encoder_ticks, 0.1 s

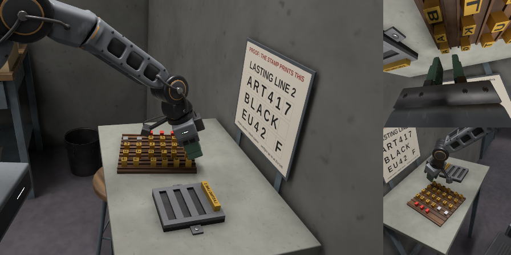R joints -23 37 89 -14 32 31, 602 207 922, 39 3 -92, -5 100 1, 23. Torso joints 477. Camera 512 -533 1369, 9 89 -45, 99 -6 8
1782,2474,3064,1887,2415,2400,23,477

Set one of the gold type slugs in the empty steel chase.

1782,2489,3069,1880,2395,2408,23,477
